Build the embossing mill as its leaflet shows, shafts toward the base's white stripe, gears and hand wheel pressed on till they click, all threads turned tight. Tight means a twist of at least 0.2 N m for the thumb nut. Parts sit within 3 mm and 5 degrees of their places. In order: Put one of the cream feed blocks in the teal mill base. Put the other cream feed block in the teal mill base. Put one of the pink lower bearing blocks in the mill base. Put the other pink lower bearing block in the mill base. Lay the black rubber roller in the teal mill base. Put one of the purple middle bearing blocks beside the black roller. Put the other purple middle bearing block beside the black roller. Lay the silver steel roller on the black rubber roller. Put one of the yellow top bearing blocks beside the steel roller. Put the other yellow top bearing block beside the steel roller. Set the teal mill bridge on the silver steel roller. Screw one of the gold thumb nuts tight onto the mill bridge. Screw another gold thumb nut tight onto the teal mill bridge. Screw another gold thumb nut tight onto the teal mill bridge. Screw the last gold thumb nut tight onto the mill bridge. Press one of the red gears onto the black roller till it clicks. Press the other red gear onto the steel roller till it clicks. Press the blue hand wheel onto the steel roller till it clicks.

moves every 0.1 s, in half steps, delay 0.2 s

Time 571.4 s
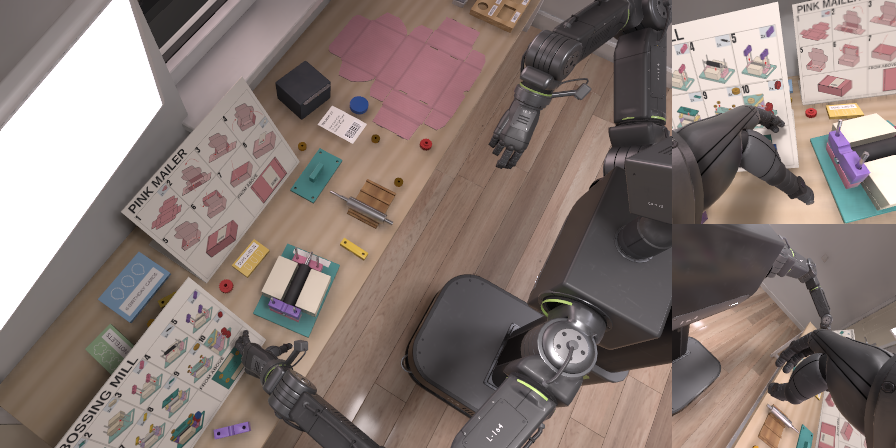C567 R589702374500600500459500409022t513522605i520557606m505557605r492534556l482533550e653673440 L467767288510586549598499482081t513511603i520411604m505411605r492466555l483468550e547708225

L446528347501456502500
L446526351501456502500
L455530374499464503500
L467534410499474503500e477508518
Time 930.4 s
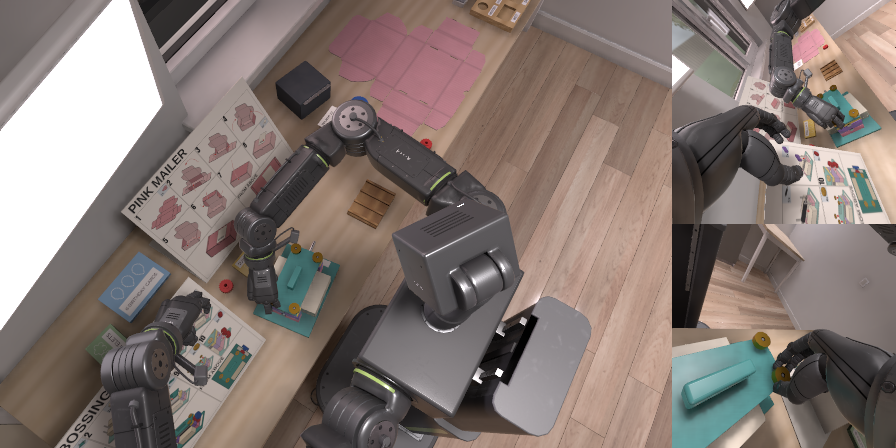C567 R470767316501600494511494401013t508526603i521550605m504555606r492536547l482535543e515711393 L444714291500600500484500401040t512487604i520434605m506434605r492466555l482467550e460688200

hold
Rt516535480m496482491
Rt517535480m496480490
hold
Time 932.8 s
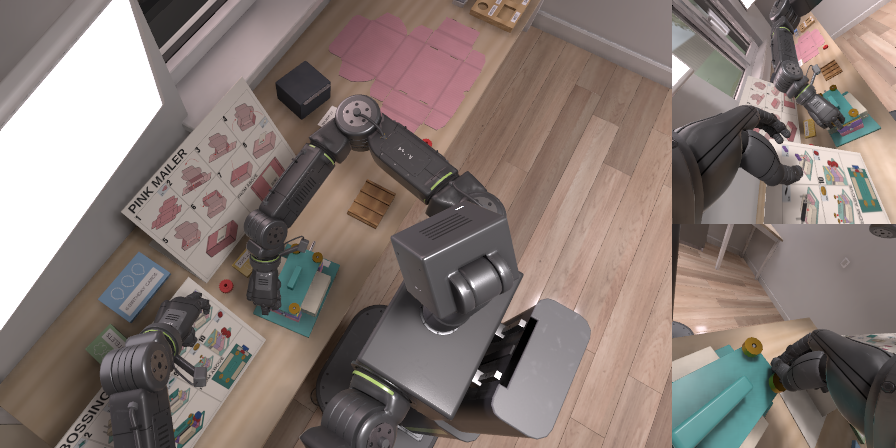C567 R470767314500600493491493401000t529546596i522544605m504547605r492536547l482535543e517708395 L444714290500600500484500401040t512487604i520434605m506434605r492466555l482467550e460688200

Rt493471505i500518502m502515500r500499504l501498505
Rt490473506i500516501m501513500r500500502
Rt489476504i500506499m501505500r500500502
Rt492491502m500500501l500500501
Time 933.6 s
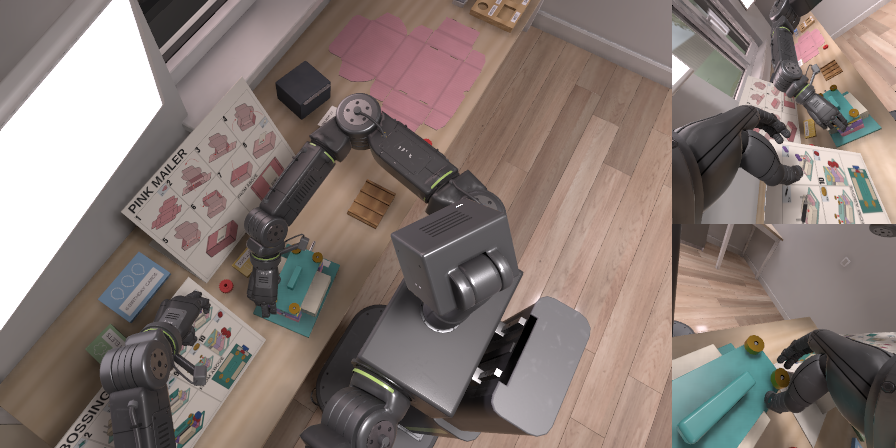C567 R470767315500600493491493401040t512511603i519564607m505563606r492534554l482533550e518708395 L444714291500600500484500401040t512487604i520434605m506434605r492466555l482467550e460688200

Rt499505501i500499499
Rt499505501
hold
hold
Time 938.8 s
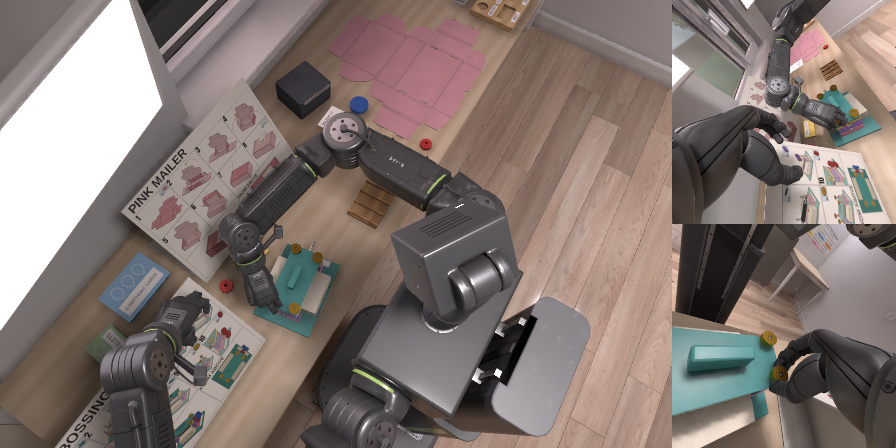C567 R469767316502600494540494408016t513525604i521553604m508554605r492534549l482534544e511714387 L444714291500600500484500401040t512487604i520434605m506434605r492466555l482467550e460688200

hold
Rt507535482i497485494r499501499
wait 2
R503496501500512500500
R503496501502522499500
R503496501502530499500
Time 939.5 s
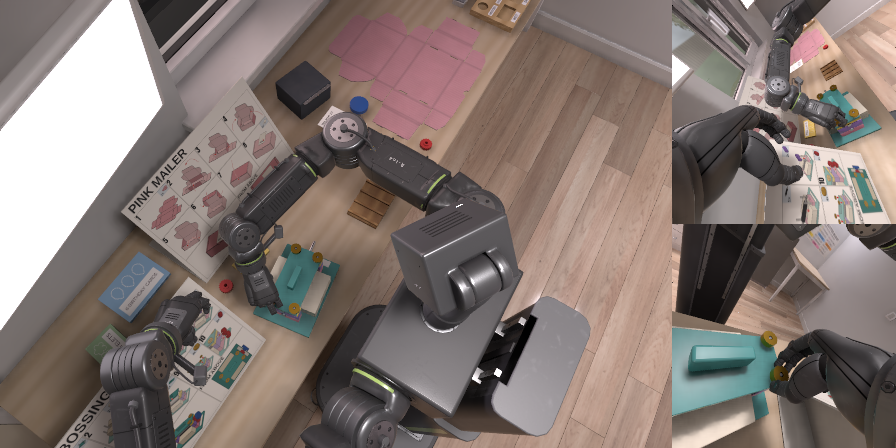C567 R470767316502600494540494409016t512525604i521553604m505554605r491535547l482535543e511714387 L444714291500600500484500401040t512487604i520434605m506434605r492466555l482467550e460688200

R503496501500530500500e514488518
R504496500498522501500
hold
hold
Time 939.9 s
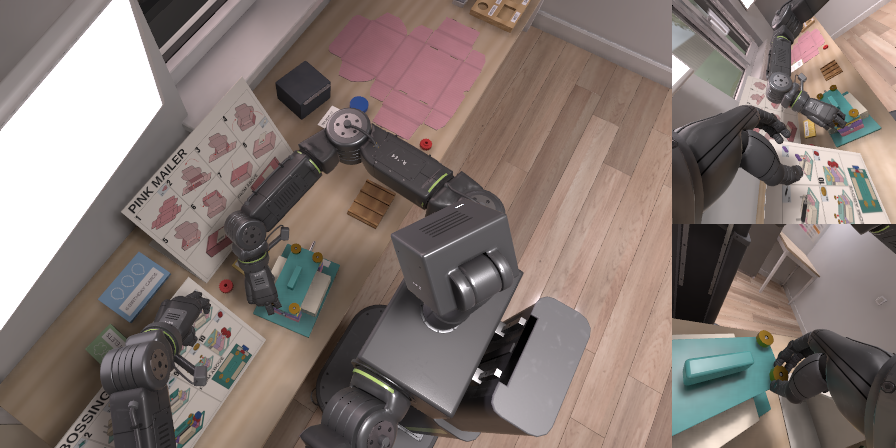C567 R469767316501600495526495403015t512525604i522553604m505554605r491535547l482535543e513713390 L444714291500600500484500401040t512487604i520434605m506434605r492466555l482467550e460688200

hold
hold
R502496499500508500500
R502496499500518500500t510534482i496484494r500501499
R504496498500524500500
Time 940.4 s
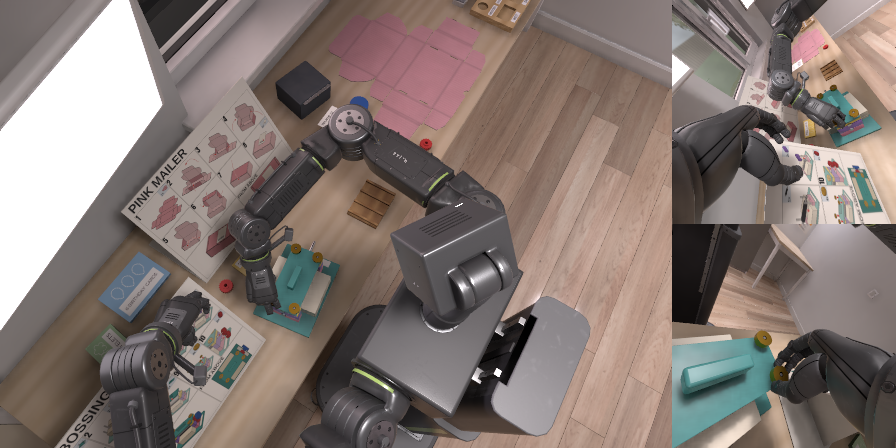C567 R470767316501600494521494402015t511526604i522553604m505554605r491535547l482535543e514712391 L444714291500600500484500401040t512487604i520434605m506434605r492466555l482467550e460688200

R504496498500524500500
R502498499500516500500
hold
hold
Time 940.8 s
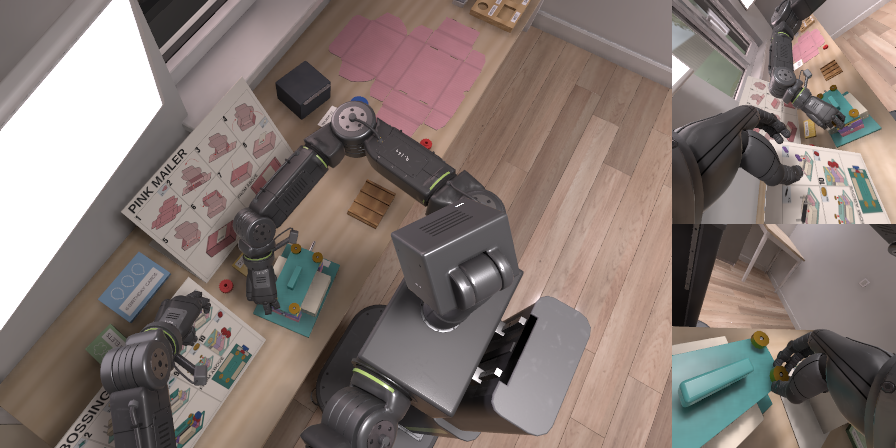C567 R470767316500600494510494401014t510526604i522552605m505554605r491536547l482535543e515711393 L444714291500600500484500401040t512487604i520434605m506434605r492466555l482467550e460688200

R502496499t512534481
hold
R502496499500504500500
R504498500500512500500t513534482i495484493m499481491
R504496500500520500500
R504496500500518500500
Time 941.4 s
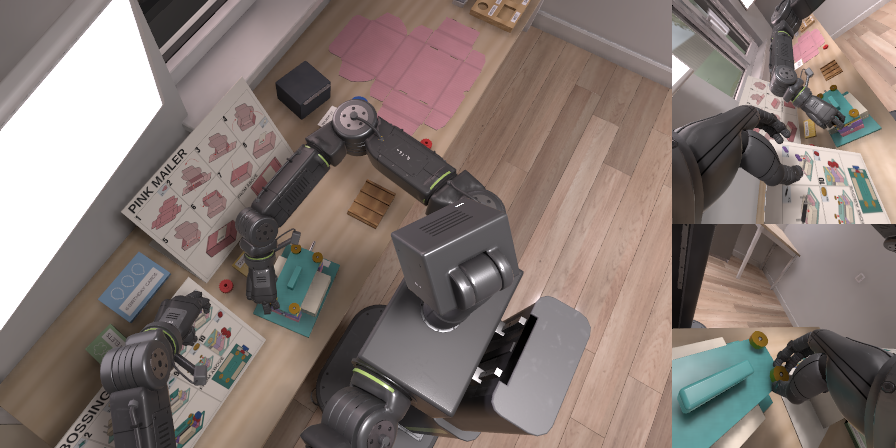C567 R470767316501600494506494400014t510526604i522552605m505554605r491536547l482535543e516711393 L444714291500600500484500401040t512487604i520434605m506434605r492466555l482467550e460688200

Rt514534481i495483492m503484491
hold
hold
Rt512527488i496487494m504486493
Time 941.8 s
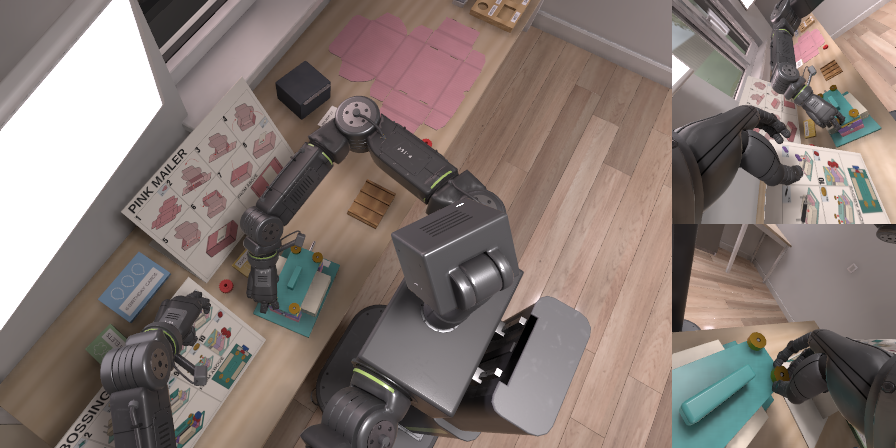C567 R470767316500600494498494400013t509526604i522552605m500553605r491536547l482535543e517710395 L444714291500600500484500401040t512487604i520434605m506434605r492466555l482467550e460688200

Rt504510498i498496499m502495499
Rt500499500i500501500m499500500
Rt500499500i500501500m497500500
Rt501499500i500501500m498501500
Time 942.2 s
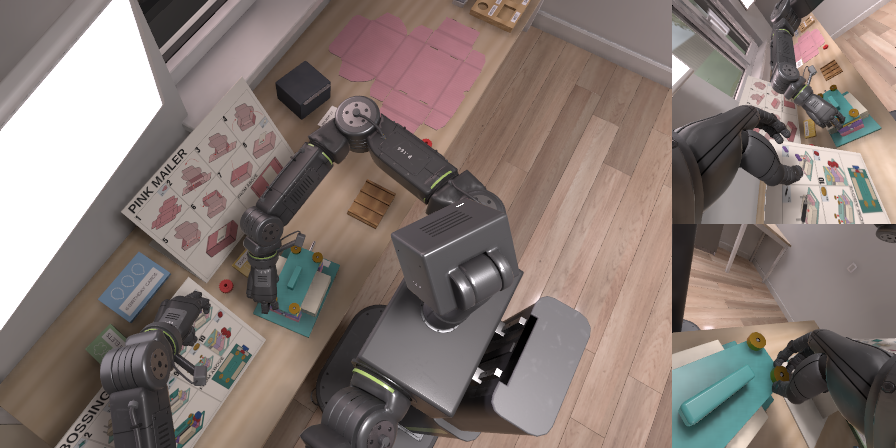C567 R470766316500600494498494400015t509525604i522553605m502554605r491536547l482535543e517710395 L444714291500600500484500401040t512487604i520434605m506434605r492466555l482467550e460688200

Rt501499500i500502500m499502500
Rt502494500i500505500m500506500r500499501l500500501
Rt503491500i500509500m502508500l501498502
Rt503493500i498507500m503505500r500499505l500499504
Rt502497500i498503500m504502500r500499504l500499503
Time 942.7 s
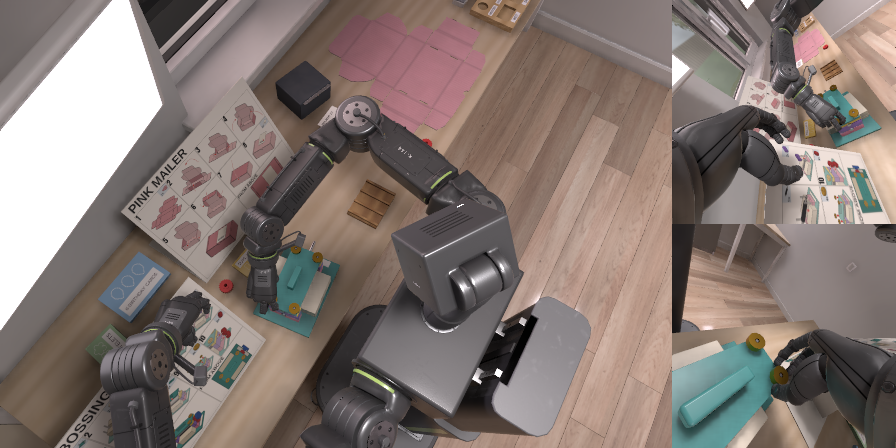C567 R470766316500600494497494400022t509522604i522556605m500557605r491536547l482535543e517710395 L444714291500600500484500401040t512487604i520434605m506434605r492466555l482467550e460688200

Rt501500500m503501500
Rr500499503l500500501
Rl500500501
Rm501500500r500499502
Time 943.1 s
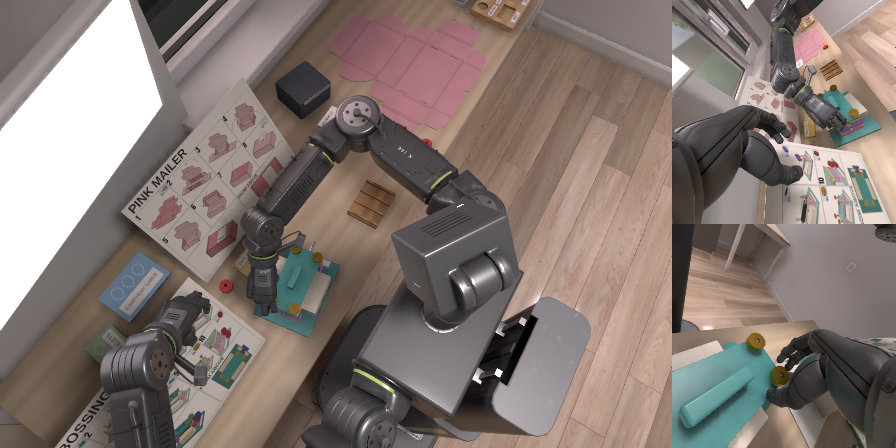C567 R470766316500600494497494400034t512515604i521563605m504562605r492534552l482533547e517710395 L444714291500600500484500401040t512487604i520434605m506434605r492466555l482467550e460688200

Rr500500502l501500501
Rl501500501
R503496501l500500501
R503478501l500500501e501484502
R504456500l500500501e498468501
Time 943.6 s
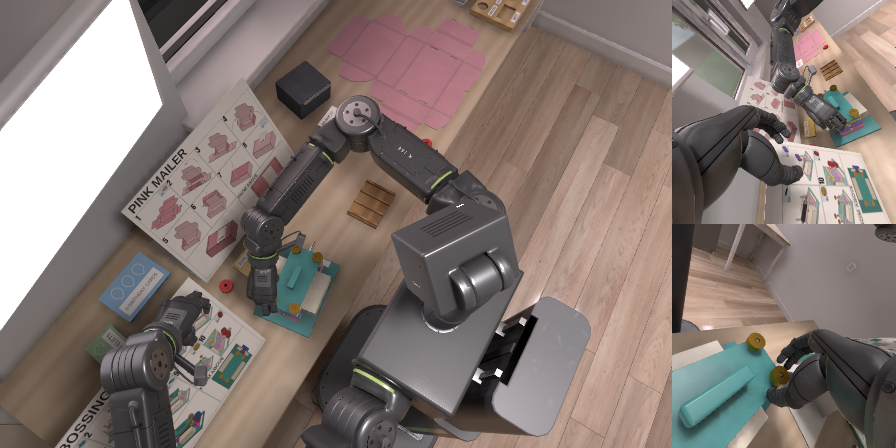C567 R470766316500600494497494400034t512516604i520563605m505563605r492533555l482533548e517710395 L444714291500600500484500401040t512487604i520434605m506434605r492466555l482467550e460688200

R504444498e501466502
R504448498
R503464501l501500501
R503484501
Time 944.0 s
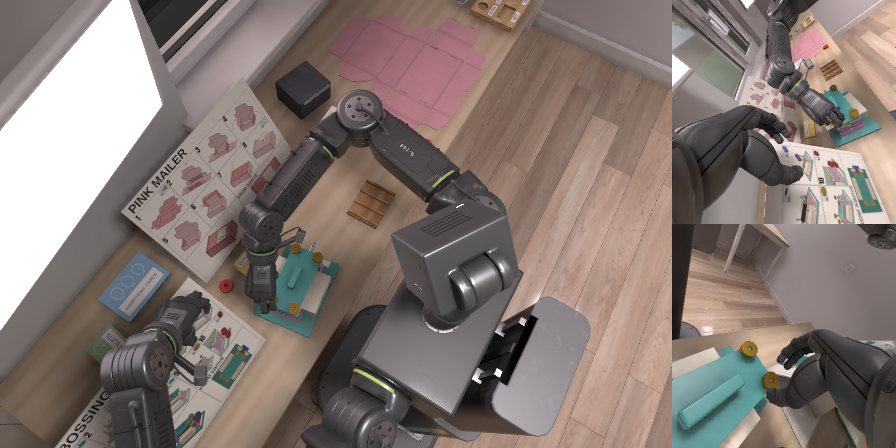C567 R470759316500600494497494400034t512516604i520563605m505563605r492533555l482533549e517705395 L444714291500600500484500401040t512487604i520434605m506434605r492466555l482467550e460688200

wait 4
Ri499501501
Rt500494502i498508502m499492496
Rt500485501i496517501m499481483
Rt501478499i496522498m500476467
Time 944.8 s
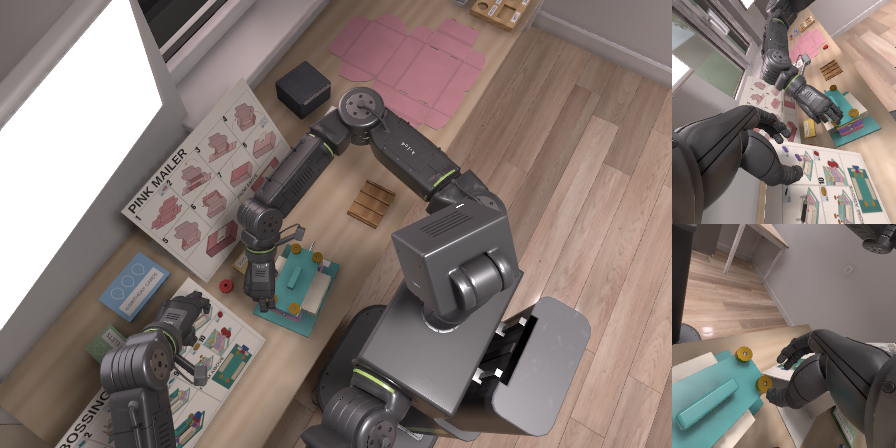C567 R470756316500600494497494400034t512516604i520563605m505563605r492534555l482533550e517703395 L444714291500600500484500401040t512487604i520434605m506434605r492466555l482467550e460688200

Rt501480498i495517497m501484464
Rm501494477
hold
Ri499501500m500500497
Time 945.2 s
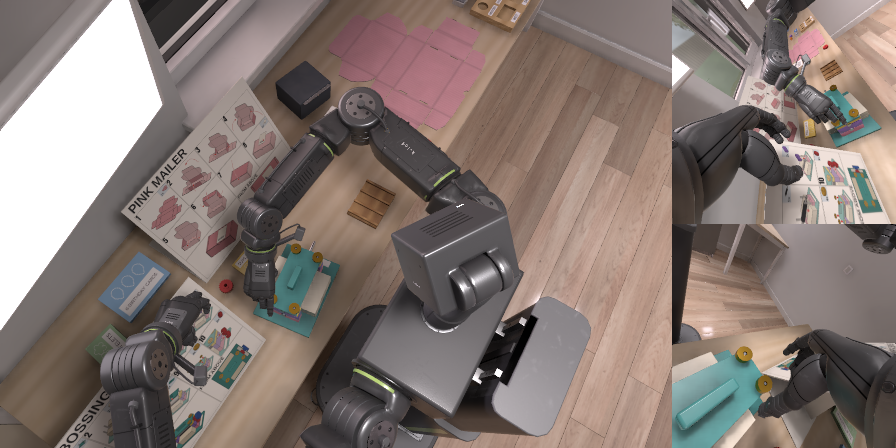C567 R470756316500600494497494400054t513495604i515586605m505537573r492534555l482533550e517703395 L444714291500600500484500401040t512487604i520434605m506434605r492466555l482467550e460688200

hold
Rt500502501i500497501
R495504504500498506500t500510501i500490501
R483514511500492515500t500516501i500488501
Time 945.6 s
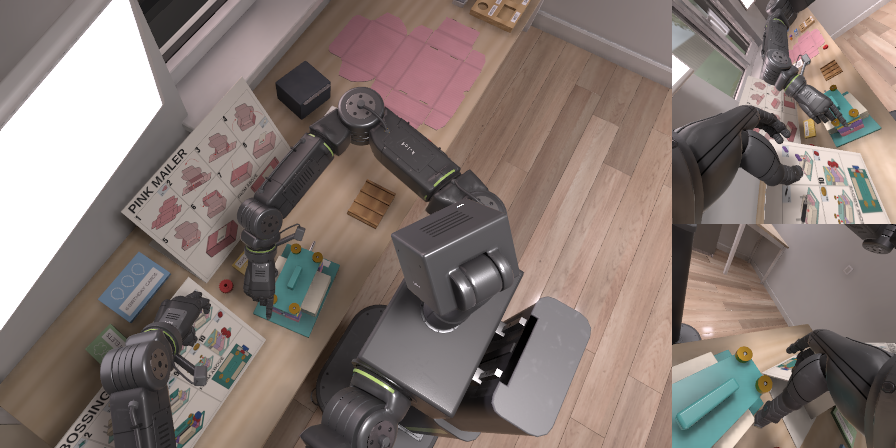C567 R470756316500600494497494400060t513490603i513588604m505537563r492534555l482533550e517703395 L444714291500600500484500401040t512487604i520434605m506434605r492466555l482467550e460688200

R464530519499486529500t500511501i500489500
R449542527497480540500i499490500
R437550532496478547500t500502499i499495500
R435554535494476550500t500502498i500496500e512562504
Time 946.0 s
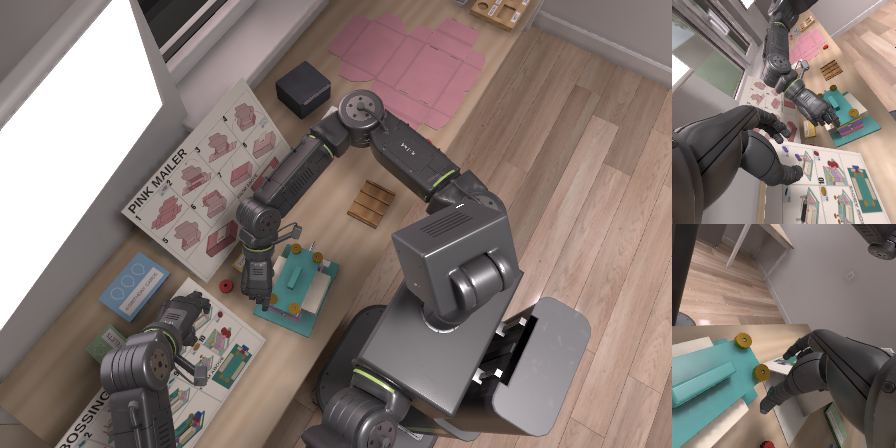C567 R465760318490599494503494400039t513504607i513574605m505537563r492534555l482533550e518706396 L444714291500600500484500401040t512487604i520434605m506434605r492466555l482467550e460688200

R433556536493476552500t500503499i501500500e510566498
R433558536494476554500t500507500i501488499m500500499r500500499l500500499
R432556534496476554500t500501500i500499500r500501500l500499500
R434556534495476552500t500504500i500497500
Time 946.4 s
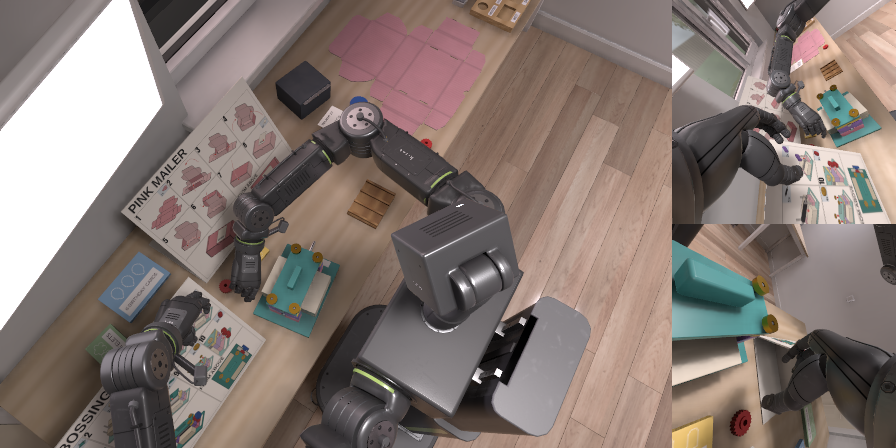C567 R452769324462592486520494402034t513507605i513569606m505537563r492534555l482533550e519717396 L444714291500600500484500401040t512487604i520434605m506434605r492466555l482467550e460688200

R445554529496480543500t500501500i500505500r500500501l500500501
R462554522498486531500i500503500
R479540513499492520500m500500501
hold
